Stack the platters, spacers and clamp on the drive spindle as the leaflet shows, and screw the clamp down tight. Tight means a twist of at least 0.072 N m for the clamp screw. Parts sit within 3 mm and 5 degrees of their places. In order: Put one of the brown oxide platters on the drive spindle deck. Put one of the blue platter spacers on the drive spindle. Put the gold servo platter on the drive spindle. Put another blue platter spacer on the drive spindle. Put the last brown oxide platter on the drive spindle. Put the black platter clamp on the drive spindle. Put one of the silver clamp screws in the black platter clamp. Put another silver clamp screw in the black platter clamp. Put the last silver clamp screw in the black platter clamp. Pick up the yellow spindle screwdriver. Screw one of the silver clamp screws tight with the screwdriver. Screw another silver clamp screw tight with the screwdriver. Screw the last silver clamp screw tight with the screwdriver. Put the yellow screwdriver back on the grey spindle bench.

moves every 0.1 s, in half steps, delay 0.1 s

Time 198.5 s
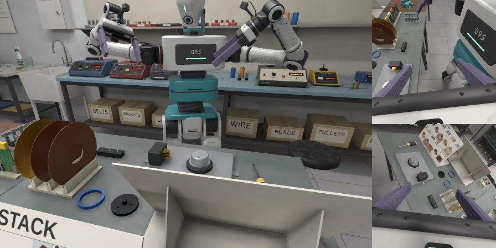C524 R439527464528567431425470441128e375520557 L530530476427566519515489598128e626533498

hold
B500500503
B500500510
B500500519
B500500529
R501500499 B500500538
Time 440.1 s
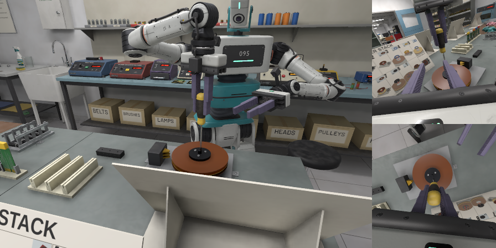C524 R512560402500600501581501441029e455511447 L546565413418516445446510584052e667565484

R495508491499418501500
R500512497499424501500
R501508501500454500500
R500502500
R500500500500498500500
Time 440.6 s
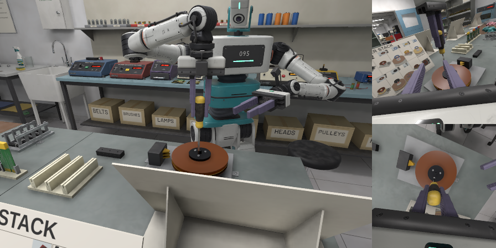C524 R510562401499600500600501497029e455514447 L546565413418516445446510584052e667565484

hold
hold
R500502500
R501506501
R501506501
R500504500500506500500
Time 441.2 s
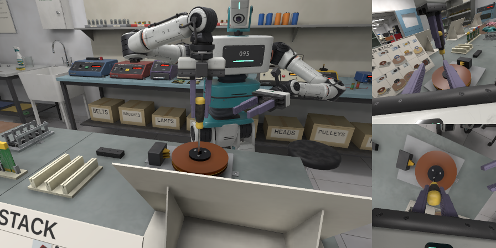C524 R511563401499600500600501498029e455514447 L546565413418516445446510584052e667565484

R499506499500534500500e497496503
R497508500500566500500
R499504499500578500500
R499504499500578500500
R497506500500564500500e498492504
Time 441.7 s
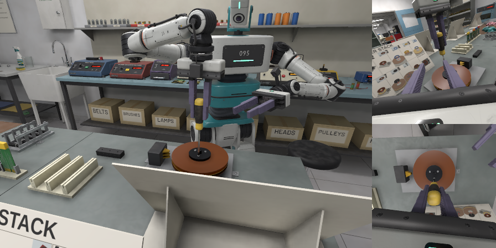C524 R510564401499600501588501452029e454514447 L546565413418516445446510584052e667565484

R497506500500546500500
R499506499500526500500
R499506499
hold
hold
R497488500
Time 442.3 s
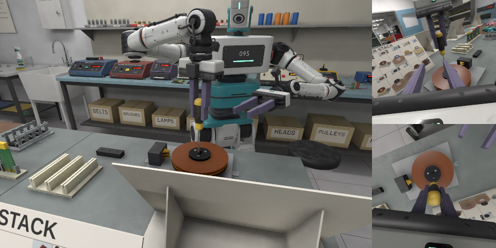C524 R510564401500600501574501432029e454513447 L546565413418516445446510584052e667565484

R500474500501508499500
R504462502505488487500
R511454509509466475500
R514470514508452468500
R510500510506450466500
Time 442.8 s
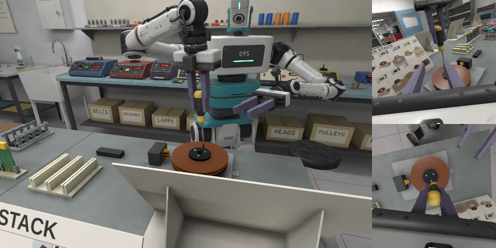C524 R512557402513599506584493446029e453513448 L546564413418516445446510584052e667565484

R511506512505450465500
R515506516502450462500
R519508515498452460500
R527510511495454460500
R538514508494454459500e497522500
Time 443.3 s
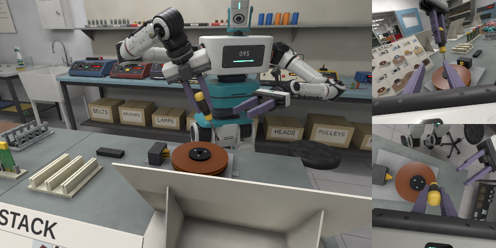C524 R516559405541589520591461489029e448520451 L546565413418516445446510584052e667565484

R547518505490456457500
R557522501487460457500
R562522496485460459500
R554518493481462463500
R538514494477466470500
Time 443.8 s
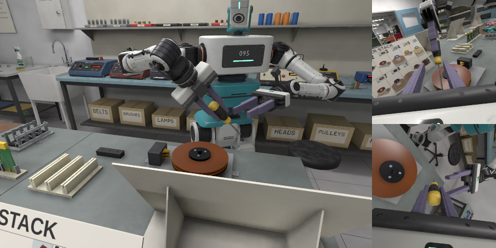C524 R531565406562571533565430528029e450529448 L546565413418516445446510584052e667565484

R520508498483480483500
hold
hold
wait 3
R499498501
hold
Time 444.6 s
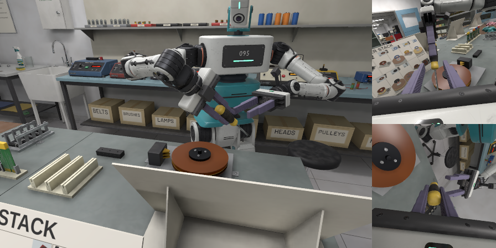C524 R534566405566567534553427542029e453532446 L546565413418516445446510584052e667565484

hold
R500500500
hold
L497500497
L480502488
L461504479
L451506472
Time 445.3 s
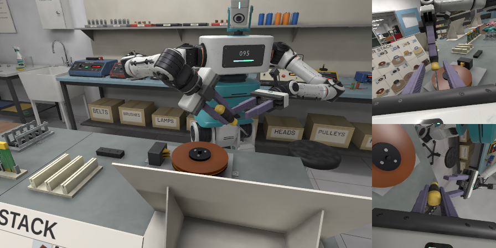C524 R534566405566567534553427542029e452532446 L543565411418516445446510584052e665566483

L455508471
L469506479
L485502490
L494500497
L499500499
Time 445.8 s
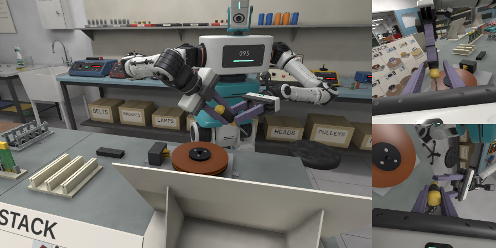C524 R534566405566567534553427542029e453532446 L534567406418516445446510584052e655568477

hold
L500500500499500499460
L500500500499500499460
L500500500500500500460
L500500500500500500461
hold
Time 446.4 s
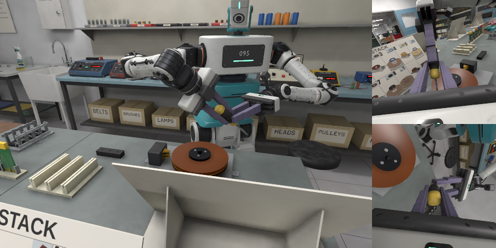C524 R534566405566567534553427542029e453532446 L534567405418516445446510584031e655568476

hold
hold
hold
hold
hold
R500500500500500500523
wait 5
R490490496 L504502502
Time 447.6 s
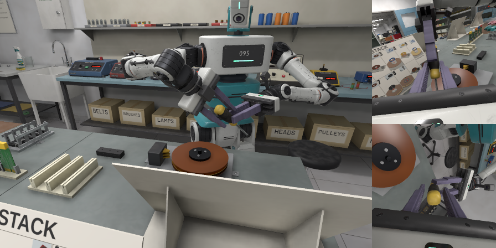C524 R534566405566567534553427543052e453532446 L534567406418516445446510584030e655568477

R472470485 L511508506
R455454476 L518516499503500500500e517490503
R445446472 L526520478511496497500e519472493
R450448473 L534522454519492493500e513450479
R461460479 L540526434526490489500e508432468
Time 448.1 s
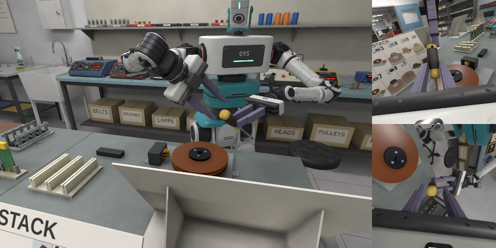C524 R524555400566567534553426542052e454529445 L539571403419520445445506583030e658566477

R476476487 L540530429529486487500e494436464
R492490494 L534530434527482485500e481454468
L530532444526478486500e474476475
L525536454523474486500e469490479
L522536465520472486500e466500482
